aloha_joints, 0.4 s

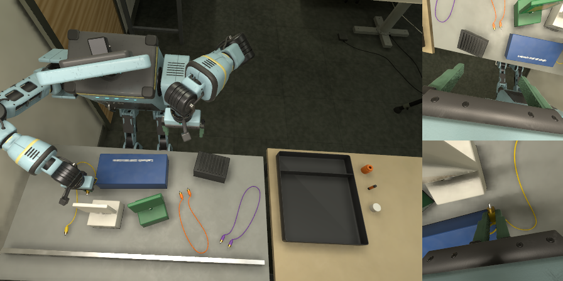R joints 141 22 -124 99 -68 65 -115, 497 -107 132, 0 -1 -100, 1 -100 1, 13. L joints 21 135 35 108 142 -96 37, 351 306 433, 0 0 -100, 0 -100 0, 110. Torso joints 423. Base. Camera 765 378 1234, -44 3 -90, -4 100 5
[0.374, 2.361, 0.603, 1.885, 2.477, -1.683, 0.650, 1.00, 2.453, 0.376, -2.159, 1.723, -1.181, 1.141, -2.015, 0.11, 0.423, 0.000, 0.000, 0.000]

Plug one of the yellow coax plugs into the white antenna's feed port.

[0.375, 2.359, 0.602, 1.885, 2.476, -1.683, 0.650, 1.00, 2.424, 0.330, -2.150, 1.712, -1.192, 1.117, -1.964, 0.00, 0.423, 0.000, 0.000, 0.000]
